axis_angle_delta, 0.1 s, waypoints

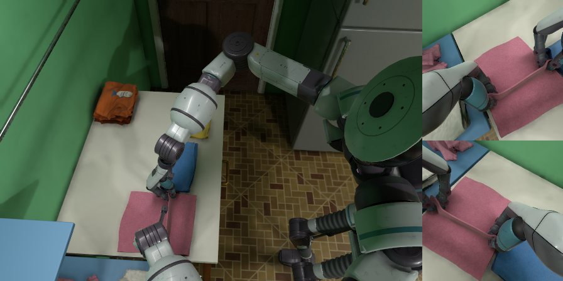R 705 -78 821, -41 16 -90, 91 10 -40, 0, tips 20 47 153, 29 65 155, 6 65 153. L 704 111 824, -42 -16 -89, -91 11 41, 0, tips 19 -46 153, 30 -65 155, 6 -66 153. Base. Camera 519 466 1963, 3 -59 -81, -100 -7 1

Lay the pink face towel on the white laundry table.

right position: 0.0 0.0 0.1; gripper: 3.4; thumb: 0.2 -1.7 0.0; index: 0.0 2.2 -0.1; middle: 0.0 2.0 0.1
left position: -0.1 0.1 0.0; rotation: 0.28 -0.96 -0.07 0.4; gripper: 3.4; thumb: 0.2 1.6 0.0; index: 0.0 -2.2 -0.1; middle: 0.0 -1.9 0.2
base: 0.0 0.0 0.0
